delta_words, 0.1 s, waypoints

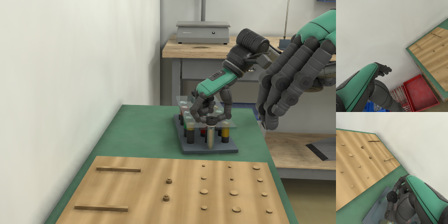R 109 330 920, 0 100 1, -97 0 -26, 15, tips 16 26 106, 17 68 108, 6 43 69, -10 41 62, -21 40 56. L 167 133 405, 0 100 -1, 100 0 -2, 96, tips 15 12 123, 21 -106 124, 4 -106 125, -13 -107 122, -28 -104 102. Base. Camera 1227, 0 31 95, 100 -1 0

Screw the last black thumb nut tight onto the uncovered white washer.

R right 1 down 1 cw 13 close 14t503517493i503483492m500500497r500500497l500500498 L right 0 tipaway 0 B500500500
